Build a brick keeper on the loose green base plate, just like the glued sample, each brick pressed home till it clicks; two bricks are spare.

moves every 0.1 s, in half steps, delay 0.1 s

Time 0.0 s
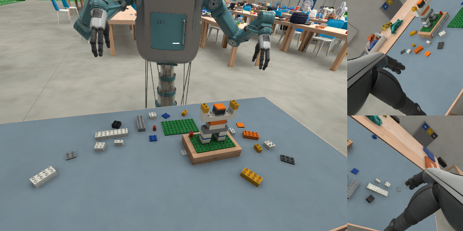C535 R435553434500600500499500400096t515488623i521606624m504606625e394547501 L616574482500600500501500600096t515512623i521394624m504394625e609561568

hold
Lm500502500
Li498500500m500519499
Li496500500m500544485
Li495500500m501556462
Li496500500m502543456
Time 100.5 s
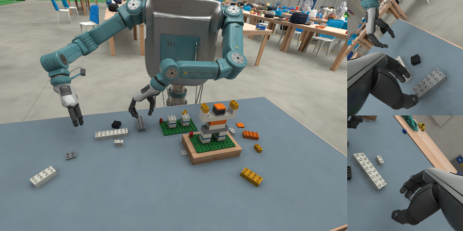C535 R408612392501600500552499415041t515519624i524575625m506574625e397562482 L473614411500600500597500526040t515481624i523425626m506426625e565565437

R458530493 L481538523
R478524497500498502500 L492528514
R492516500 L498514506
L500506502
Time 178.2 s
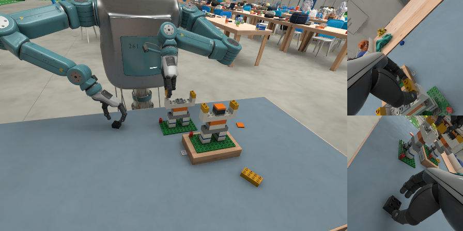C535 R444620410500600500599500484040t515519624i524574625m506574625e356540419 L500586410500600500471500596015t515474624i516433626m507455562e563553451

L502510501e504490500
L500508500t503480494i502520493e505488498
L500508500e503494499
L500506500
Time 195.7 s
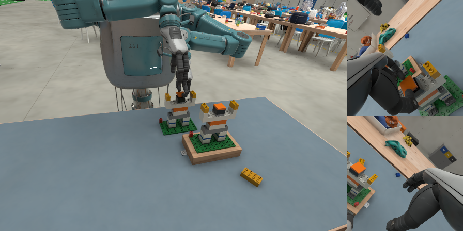C535 R507557386500600500525500403080t515500624i524594626m506594625e428519404 L515590414500600500469500595016t518475607i517433608m506455562e577548462

L500506500
L500508500
L500512500
L500516500
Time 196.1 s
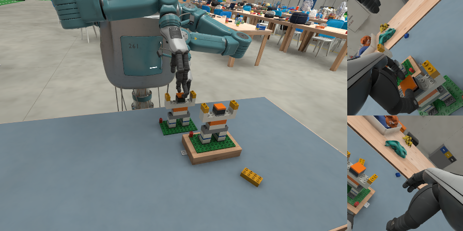C535 R507557386500600500525499403080t515500624i524594626m506594625e428519404 L515591414500600499469500595016t518475606i517433608m506455562e577549462

L500520500
L501524503
L501528503
hold
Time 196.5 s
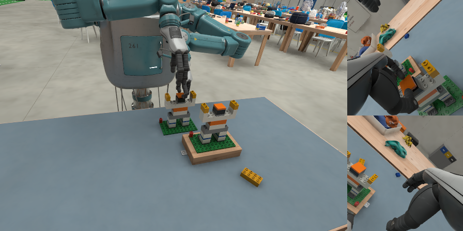C535 R507557386500600499525499403080t515500624i524594626m506594625e428519404 L515591414500600498469501595016t518474605i517432607m506455562e577549462

hold
hold
L502510501
L500498500
L500496500503504499500
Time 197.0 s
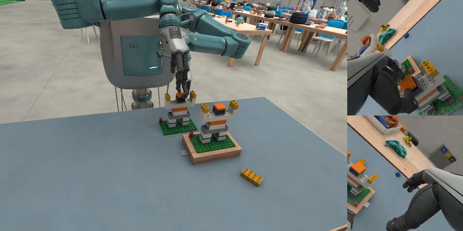C535 R507557386500600500525500403080t515500624i524594626m506594625e428519404 L515591414500600500469500595016t518475606i517432608m506455562e577549462

L499498502500508500500
L499502502
L500504500500504500500
L498502499t500488494i502512495
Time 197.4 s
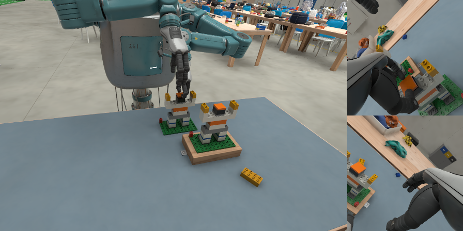C535 R507557386500600500525500403080t515500624i524594626m506594625e428519404 L514591415500600500473500596016t518475607i517433608m506455562e577549463

L497502501500500500500
hold
L498502499
L501502498
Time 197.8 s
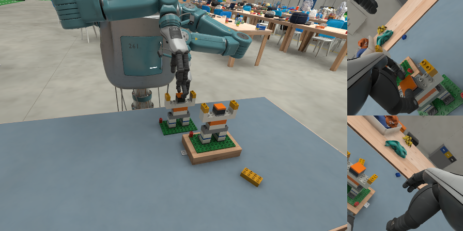C535 R507557386500600500525500403080t515500624i524594626m506594625e428519404 L514591415500600500473500596016t518475607i517433608m506455562e577549463

L503502499e503492499
hold
L502502501
hold
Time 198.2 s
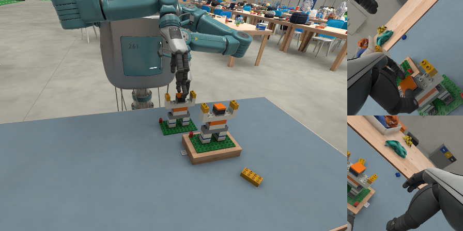C535 R507557386500600500525500403080t515500624i524594626m506594625e428519404 L514591415500600500474500596016t518475607i517433608m506455562e578548462

hold
L500506500
L500510500
L500514500
L500518500
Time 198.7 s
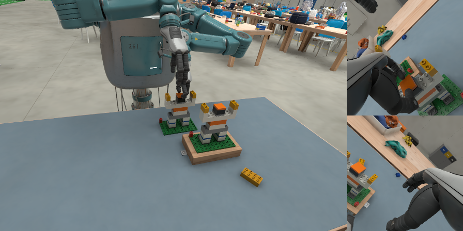C535 R507557386500600500525499403080t515500624i524594626m506594625e428519404 L514592415500600500473500596016t518475606i517433608m506455562e578548463

L499518502
L501520503
hold
Lt500489498i502514495
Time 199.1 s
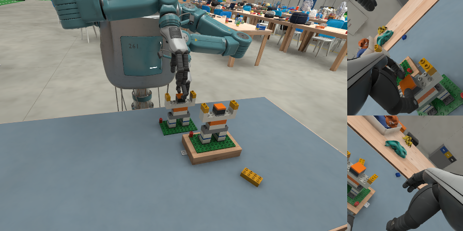C535 R507557386500600500525499403080t515500624i524594626m506594625e428519404 L514592415500600499473501596016t518474605i517432607m506455562e578549463

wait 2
L502510501t500495499i501507498
L502502501t500500499i500501500
L500500500t500501500i500499500
Lt500502500i500498500
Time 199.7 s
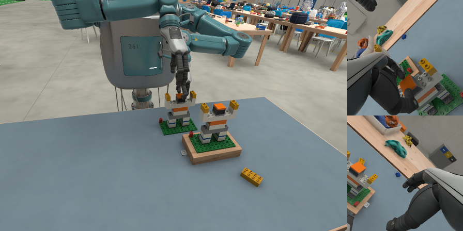C535 R507557386500600500525500403080t515500624i524594626m506594625e428519404 L514592415500600500473500596016t518475605i517432608m506455562e578549463

Lt500503500i500497500
L500496500t499503500i499496500
L500486500t499503500i499496500m500501503
L500474500m500501506
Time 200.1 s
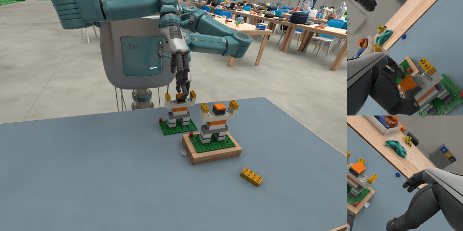C535 R507557386500600500525500403080t515500624i524594626m506594625e428519404 L514591415500600500473500596022t517478605i517428608m506455563e578548463

L500458500t499502501
L500440500t499503501i500497500m500500506
L500416500t498508505i499492504m500500506e498452484
L500402500t499512512i499487513m500500505e497438481
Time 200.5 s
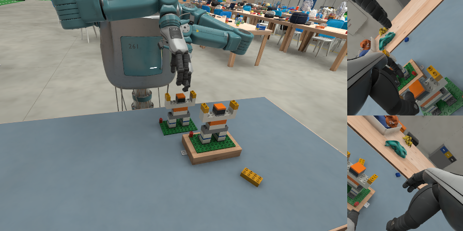C535 R507557386500600500525500403080t515500624i524594626m506594625e428519404 L514581415500600500474500596025t516481606i516425608m506456569e578545461

L500406500t499514516i499484517m500500504e498426484
L500424500t499513513i500490512e500426491
L500446500t500510507e501440498
L500466500t502504502i500498501e499458502
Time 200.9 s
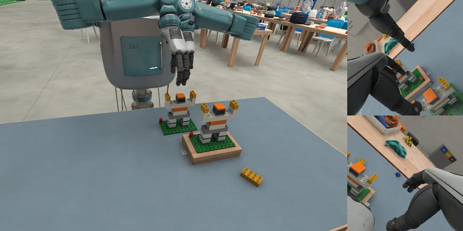C535 R507557386500600500525500403080t515500624i524594626m506594625e428519404 L514562415500600500474500596051t515499623i515408625m506456574e578527458

L500484500t501501501e499476502
Lt500501500e500494500
hold
Lt499501500
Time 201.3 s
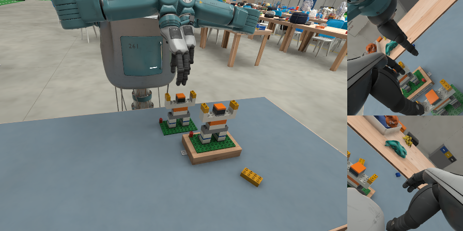C535 R507557386500600500525500403080t515500624i524594626m506594625e428519404 L514560415500600500473500596054t516500624i515406625m506456574e578525458

L500498500
hold
hold
hold
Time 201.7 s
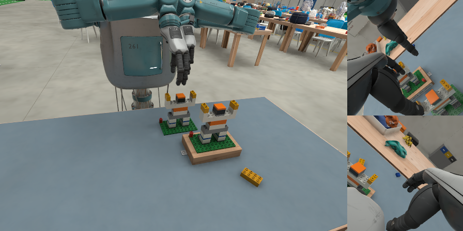C535 R507557386500600500525500403080t515500624i524594626m506594625e428519404 L514560415500600500473500596055t515501624i515406625m506456574e578524458

hold
hold
hold
hold
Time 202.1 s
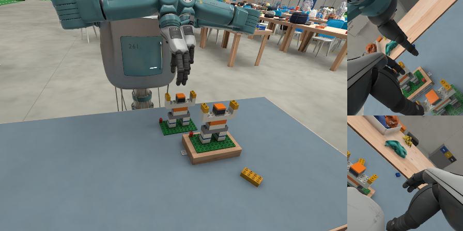C535 R507557386500600500525500403080t515500624i524594626m506594625e428519404 L514560415500600500474500596055t515501624i515406625m506456574e578525458

hold
hold
hold
hold
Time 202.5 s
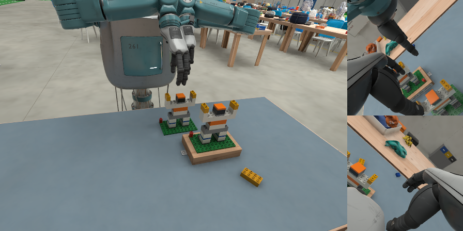C535 R507557386500600500525500403080t515500624i524594626m506594625e428519404 L514560415500600500474500596055t515501624i515406625m506456574e578525458

done
